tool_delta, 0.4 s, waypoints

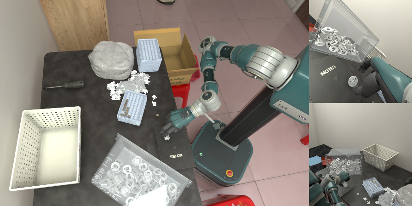R 158 880 353, -34 93 -16, -83 -37 -41, 48, tips 15 15 124, 24 79 126, 7 78 126, -10 40 66, -21 39 59. Camera 949, 9 87 49, 100 -10 0

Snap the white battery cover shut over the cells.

R500502504514501498488t500506500i500493500m499494500r500500500l500500500
